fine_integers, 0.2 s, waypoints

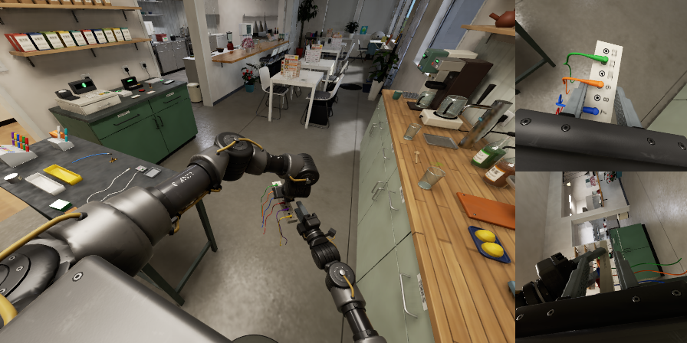R 627 69 108, 77 64 0, 0 0 -100, 38. L 667 159 117, 47 36 -80, 60 -80 0, 39. Head 24 41. Camera 128 34 726, 69 31 -66, 41 -91 0
62735,6859,10827,-14610,6777,-6836,3778,66695,15940,11656,-26633,-8902,-8767,3948,4199,7210

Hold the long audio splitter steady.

62705,6851,10849,-14608,6774,-6837,3778,66653,15920,11749,-26643,-8905,-8744,0,4203,7207
